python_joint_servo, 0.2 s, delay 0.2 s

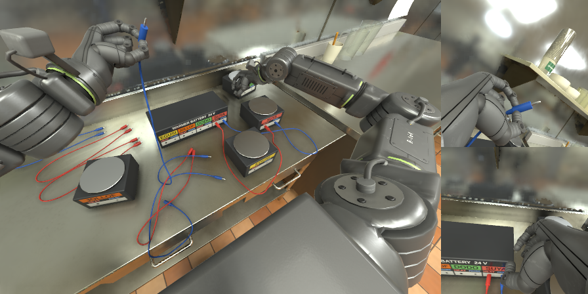R joints 56 79 -51 104 77 -48 56, 560 -356 211, 21 50 -84, 94 -34 3, 10, tips 15 24 90, 15 56 91, 6 37 63, -8 34 55, -18 33 50. L joints 85 33 -67 128 18 -49 146, 459 -88 453, 13 -99 -8, -96 -10 -25, 0, tips 14 -29 91, 18 -46 91, 6 -37 53, -8 -36 47, -19 -35 43. Torso joints 789. Base. Head -30 51. Camera 119 -40 553, 54 -32 -78, -51 -86 0
right.servo_j([0.986, 1.374, -0.896, 1.817, 1.349, -0.842, 0.982])
right.gripper.move(0.010)
right.move_thumb(0.015, 0.024, 0.090)
right.move_index(0.015, 0.056, 0.091)
right.move_middle(0.006, 0.037, 0.063)
right.move_ring(-0.008, 0.034, 0.055)
right.move_little(-0.018, 0.033, 0.050)
left.servo_j([1.481, 0.578, -1.175, 2.239, 0.310, -0.862, 2.550])
left.gripper.move(0.000)
left.move_thumb(0.014, -0.029, 0.091)
left.move_index(0.018, -0.046, 0.091)
left.move_middle(0.006, -0.037, 0.053)
left.move_ring(-0.008, -0.036, 0.047)
left.move_little(-0.019, -0.035, 0.043)
torso.move(0.789)
base.move(0.000, 0.000, 0.000)
head.move(-0.530, 0.894)

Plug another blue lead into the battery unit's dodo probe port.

right.servo_j([0.985, 1.374, -0.900, 1.816, 1.348, -0.838, 0.982])
right.move_little(-0.018, 0.033, 0.051)
left.servo_j([1.790, 0.598, -1.085, 2.060, 0.689, -0.827, 2.458])
left.move_thumb(0.017, -0.038, 0.087)
left.move_index(0.018, -0.039, 0.087)
left.move_ring(-0.008, -0.035, 0.047)
left.move_little(-0.018, -0.035, 0.043)
torso.move(0.790)
